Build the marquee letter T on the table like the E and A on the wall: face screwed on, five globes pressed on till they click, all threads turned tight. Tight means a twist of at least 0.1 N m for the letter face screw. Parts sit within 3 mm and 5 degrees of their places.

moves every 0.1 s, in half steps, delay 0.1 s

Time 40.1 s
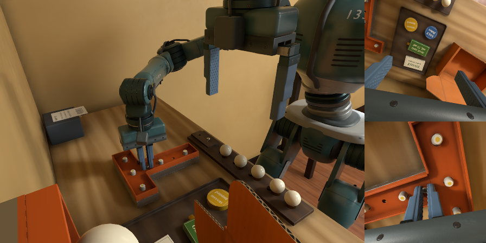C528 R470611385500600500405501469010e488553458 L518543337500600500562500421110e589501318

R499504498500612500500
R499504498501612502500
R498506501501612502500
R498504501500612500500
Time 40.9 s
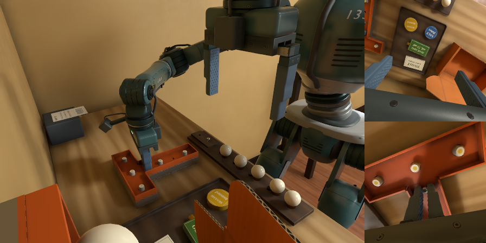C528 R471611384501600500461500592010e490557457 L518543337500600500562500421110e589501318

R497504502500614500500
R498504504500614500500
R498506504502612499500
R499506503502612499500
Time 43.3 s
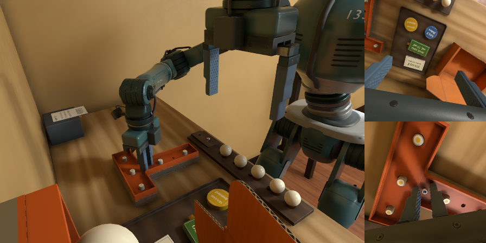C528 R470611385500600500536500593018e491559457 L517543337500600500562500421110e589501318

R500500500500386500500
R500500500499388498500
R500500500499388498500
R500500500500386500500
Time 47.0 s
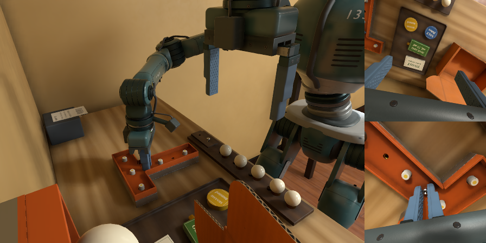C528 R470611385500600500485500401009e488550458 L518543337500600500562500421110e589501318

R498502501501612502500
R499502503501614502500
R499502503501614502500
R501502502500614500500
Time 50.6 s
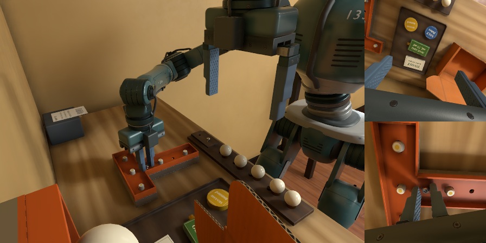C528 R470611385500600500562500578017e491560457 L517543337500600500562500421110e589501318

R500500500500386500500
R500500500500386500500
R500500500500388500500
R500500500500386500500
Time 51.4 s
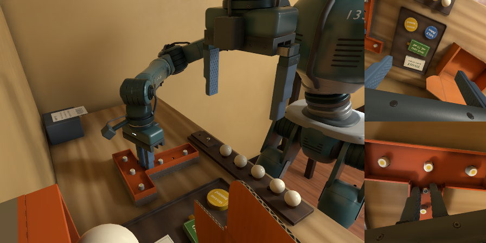C528 R470611385500600500419500558017e489555458 L517543337500600500562500421110e589501318

R500500500500388500500
R500500500500386500500
R500500500500386500500
R500500500500386500500
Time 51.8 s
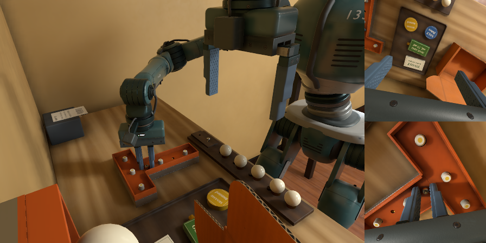C528 R470611385500600500402500480017e488552458 L517543337500600500562500421110e589501318

R500500500500388500500
R499500498500388500500
R500500500501388502500
R500500500500386500500
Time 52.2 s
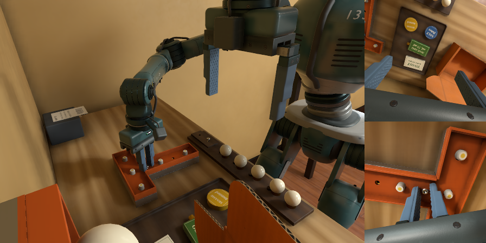C528 R470611385500600500447500415017e488550458 L517543337500600500562500421110e589501318

R500500500500386500500
R500500500500388500500
R500500500500388500500
R500500500502386499500
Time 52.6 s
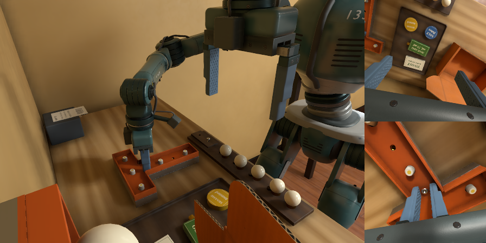C528 R470611385500600499516500401017e487549458 L517543337500600500562500421110e589501318

R500500500501388502500
R500498500501412502500
R500500500500454500500
hold
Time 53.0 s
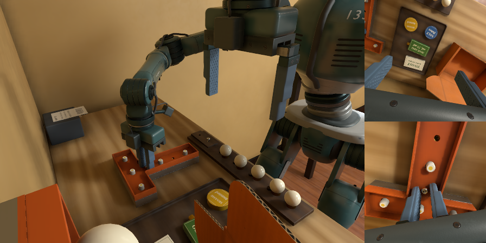C528 R470611385500600500582500442017e487547458 L517543337500600500562500421110e589501318

hold
hold
R500500500500500500483
hold
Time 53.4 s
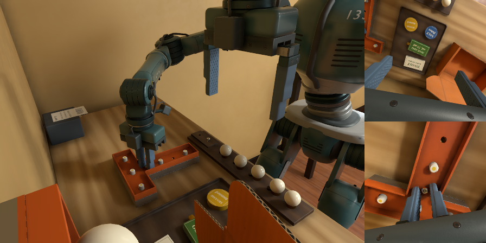C528 R470611385500600500588500452017e487547458 L517543337500600500562500421110e589501318

hold
hold
R500500500500524500500
R500500500500568500500
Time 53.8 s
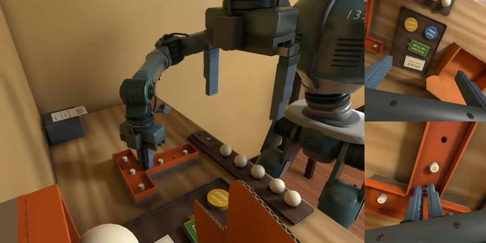C528 R470611385500600500588500452009e487547458 L517543337500600500562500421110e589501318

R500500500500600500500
R500502500500612500500
R500502500500614500500
R502502499500614500500
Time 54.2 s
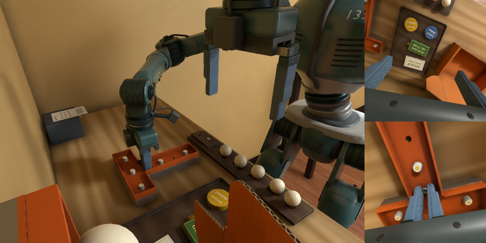C528 R470611385500600500535500406009e487548458 L517543337500600500562500421110e589501318

R502502499500612500500
R502502499500612500500
R502502499498614501500
R502502499498612501500
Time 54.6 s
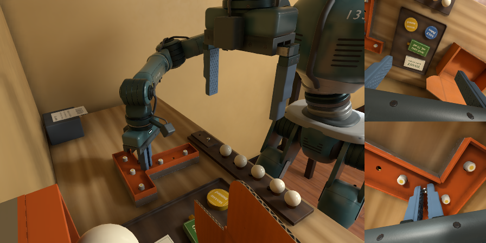C528 R470611385500600500456500410009e488550458 L517543337500600500562500421110e589501318

R502502499500612500500
R501502497499614498500
R501502497497614499500
R500502500498612501500
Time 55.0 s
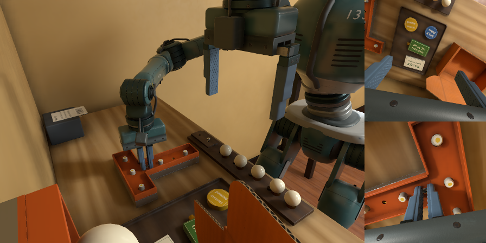C528 R470611385500600500404500471009e488552458 L518543337500600500562500421110e589501318

R500502500500614500500
R500502500500614500500
R500502500500612500500
R498502501500614500500
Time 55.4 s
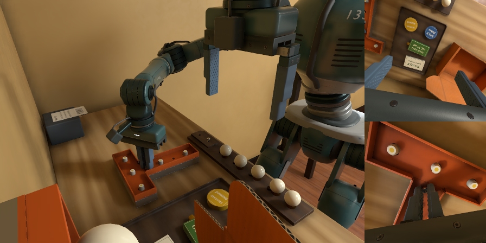C528 R470611385500600500408500540009e489554458 L518543337500600500562500421110e589501318

R498502501500614500500
R498502501500612500500
R498502501500612500500
R498502501500612500500
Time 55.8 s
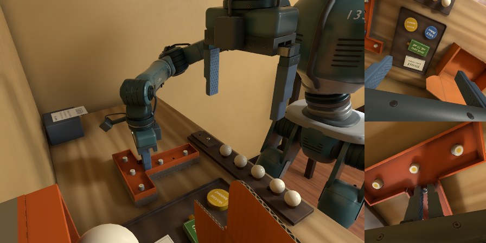C528 R471611385500600500467500594009e490556457 L518543337500600500562500421110e589501318

R498502501500614500500
R498502501500612500500e508520497
R498502501500612500500
R498502501500614500500
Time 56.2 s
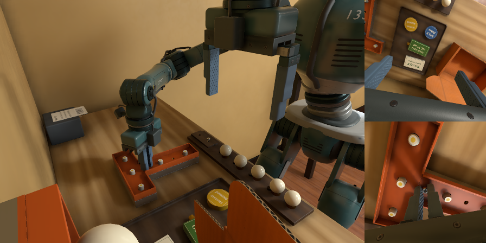C528 R470611385500600500554500584009e491559457 L518543337500600500562500421110e589501318

R498502501500614500500
R501500502500612500500
R501500502500588500500
R500500500500546500500
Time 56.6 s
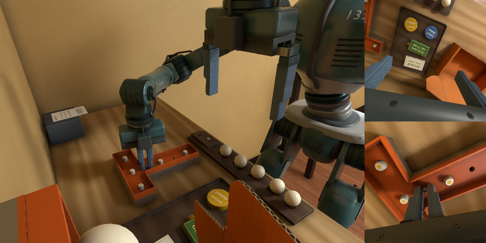C528 R470611385500600500596500528009e492563456 L517543337500600500562500421110e589501318

hold
hold
R500500500500500500510
R500500500500500500508
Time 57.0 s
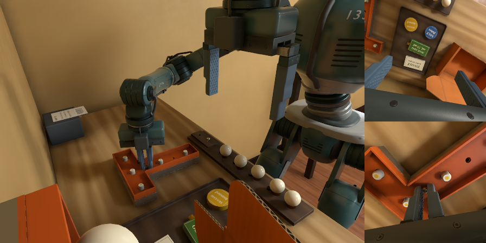C528 R470611385500600500600500508011e493564456 L517543337500600500562500421110e589501319

hold
hold
R500500500500492500500
R500500500500454500500
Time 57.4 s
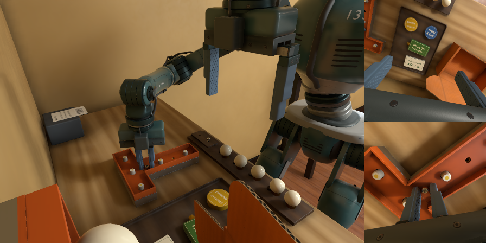C528 R470611385500600500600500508017e493564456 L517543337500600500562500421110e589501318

R500500500500414500500
R500498500500392500500
R500498500500388500500
R500500500501388502500
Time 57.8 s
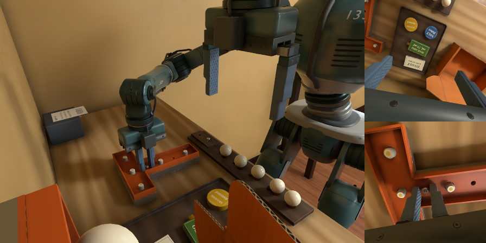C528 R470611385500600500583500556017e492561457 L517543337500600500562500421110e589501318

R500500500500386500500
R500500500500386500500
R498500501500388500500
R500500500500388500500
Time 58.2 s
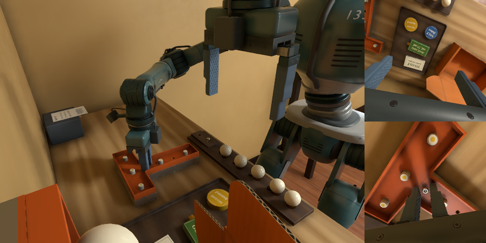C528 R470611385500600500506500600017e490558457 L517543337500600500562500421110e589501318

R500500500502386499500
R500500500500386500500
R500500500500388500500
R500500500500386500500
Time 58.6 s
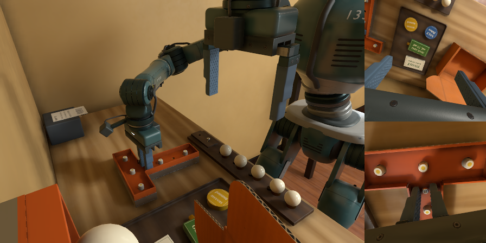C528 R470611385500600500432500573017e489556458 L517543337500600500562500421110e589501318

R500498500500386500500
R500500500500388500500
R500500500500388500500
R500500500502388499500
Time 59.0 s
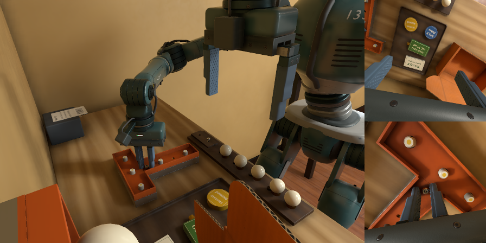C528 R470611385500600500400500500017e488553458 L517543337500600500562500421110e589501318

R500500500502386499500
R502500499500386500500
R500500500500388500500
R500500500500388500500
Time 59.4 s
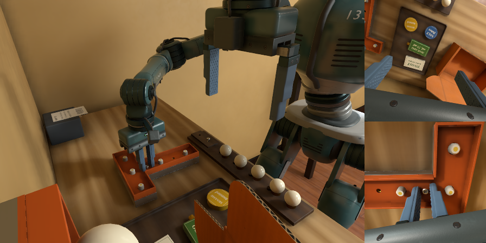C528 R470611385500600500431500427017e488551458 L517543337500600500562500421110e589501318

R500500500502386499500
R500500500502386499500
R499500498500388500500
R499500498499386498500
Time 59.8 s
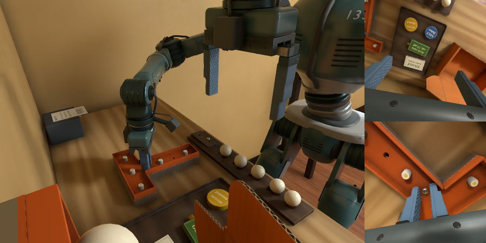C528 R470611385500600501506501400017e487549458 L517543337500600500562500421110e589501318

R500500500502386499500
R501500502500388500500
R500500500500394500500
R500500500500432500500
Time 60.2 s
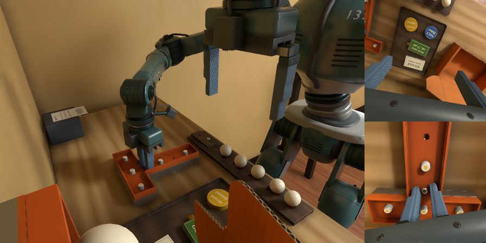C528 R470611385500600500576500435017e487548458 L517543337500600500562500421110e589501318

R500500500500474500500
R500500500
R500500500
R500500500500500500483
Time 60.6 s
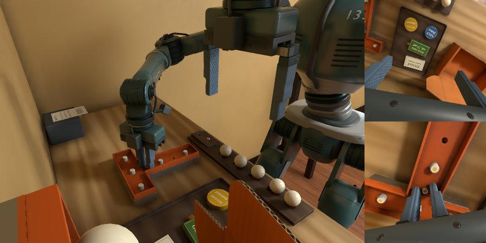C528 R470611385500600500588500452017e487547458 L517543337500600500562500421110e589501318

hold
R500500500
hold
R500500500500508500500
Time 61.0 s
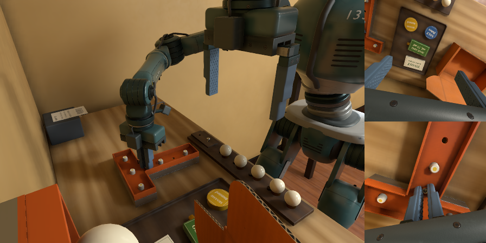C528 R470611385500600500588500453010e487547458 L517543337500600500562500421110e589501318

R500500500500546500500
R500500500500586500500
R500502500500608500500
R500502500500612500500
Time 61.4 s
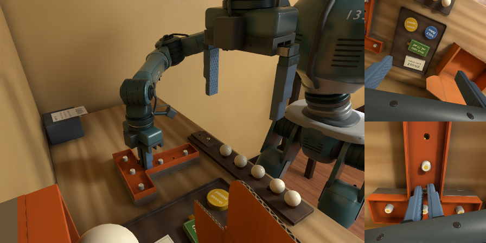C528 R470611385500600500562500421009e487548458 L517543337500600500562500421110e589501318

R502502499500614500500
R502502499500614500500
R502502499498612501500
R502502499498612501500
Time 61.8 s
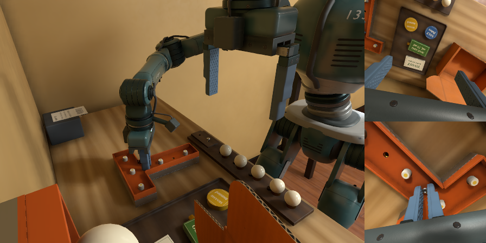C528 R470611385500600501485501401009e487549458 L517543337500600500562500421110e589501319

R502502499498612501500
R502502499500614500500
R501502497500612500500
R499502498498612501500
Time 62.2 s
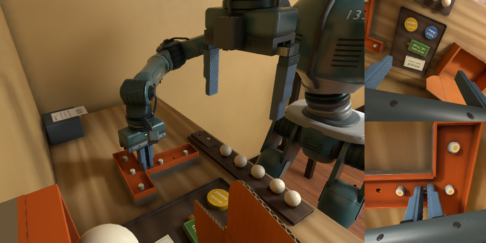C528 R470611385500600501418500443009e488551458 L517543337500600500562500421110e589501318

R499502498498614501500
R500502500498614501500
R500502500498614501500
R500502500498612501500
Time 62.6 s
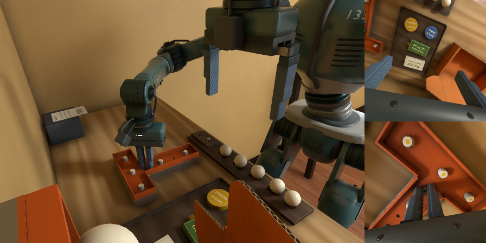C528 R470611385500600500402500521009e488553458 L517543337500600500562500421110e589501318

R500502500500612500500
R500502500500614500500
R500502500500614500500
R500502500500612500500
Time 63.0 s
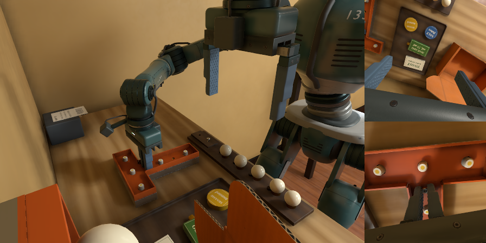C528 R470611385500600500448500586009e489555458 L518543337500600500562500421110e589501318

R498502501500614500500
R498502501500614500500
R498502501500612500500
R498502501498612501500e508520497
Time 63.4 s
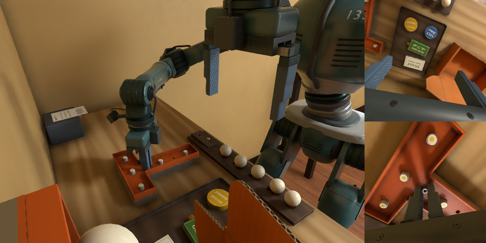C528 R470611385500600500517500599009e490558457 L518543337500600500562500421110e589501318

R498502501501614502500
R498502501500614500500
R498502501500612500500
R498500501500606500500
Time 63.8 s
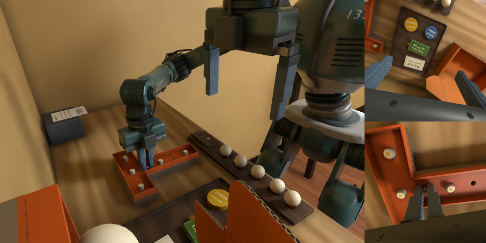C528 R470611385500600500589500546009e492562457 L518543337500600500562500421110e589501318

R500500500501568502500
hold
R500500500500504500500
hold
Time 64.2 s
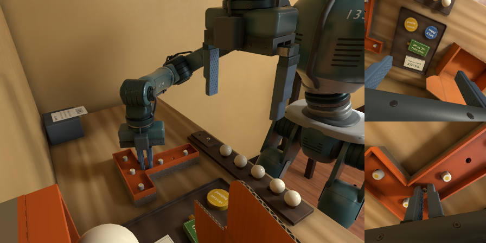C528 R470611385500600500600500508009e493564456 L517543337500600500562500421110e589501318

R500500500500500500510
R500500500500500500508
hold
hold
R500500500500492500500
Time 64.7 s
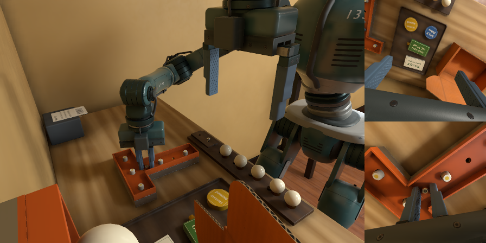C528 R470611385500600500600500508017e493564456 L517543337500600500562500421110e589501318

R500500500500454500500
R500498500499412498500
R501498502499392498500
R500498500500388500500
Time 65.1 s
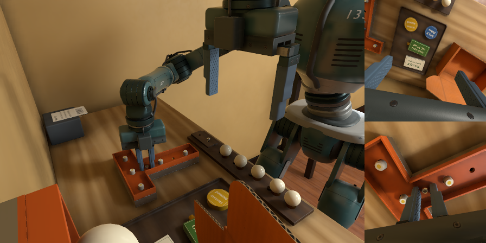C528 R470611385500600500592500538017e492562456 L517543337500600500562500421110e589501318

R500500500500388500500
R500500500500388500500
R498500501500386500500
R500500500500386500500
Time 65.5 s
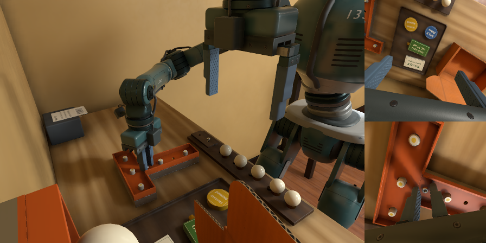C528 R470611385500600500536500593017e491559457 L517543337500600500562500421110e589501318

R500500500498386501500
R502500499500388500500
R500498500500386500500
R499500498500386500500
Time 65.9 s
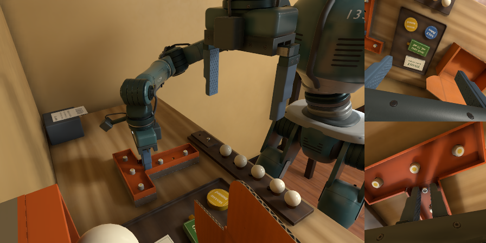C528 R470611385500600500456500590017e490556458 L517543337500600500562500421110e589501318

R500500500500388500500
R498500501500388500500
R500500500500386500500
R500500500500388500500
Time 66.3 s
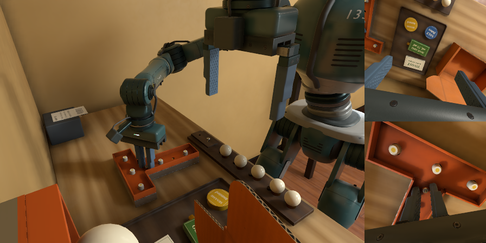C528 R470611385500600500405500530017e489554458 L517543337500600500562500421110e589501318

R500500500500388500500
R500500500500386500500
R500500500500386500500
R500500500500388500500
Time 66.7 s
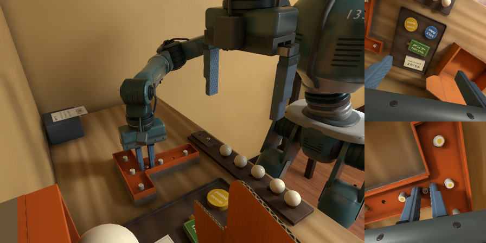C528 R470611385500600500413500451017e488551458 L517543337500600500562500421110e589501318

R500500500500388500500
R500500500500388500500
R500500500500386500500
R500500500500388500500
